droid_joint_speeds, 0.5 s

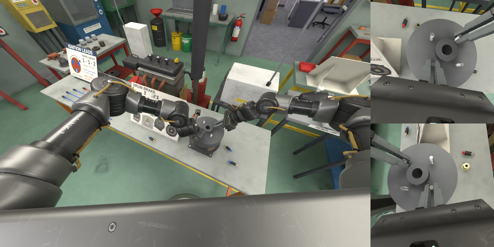R joints 74 49 -101 101 -36 0 -115, 534 -211 183, 19 56 -81, 95 -33 0, 9. L joints 81 -2 -112 95 -44 -39 -45, 506 -108 183, 43 -38 -82, -65 -76 0, 9. Torso joints 897. Base. Camera 128 -6 783, 58 -3 -81, -5 -100 0

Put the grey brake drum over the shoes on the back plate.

[-0.09, -0.04, -0.02, -0.11, 0.08, 0.01, -0.09, 1.00, -0.09, -0.01, -0.06, -0.09, 0.14, -0.01, -0.13, 1.00, 0.000, 0.000, 0.000, 0.000]
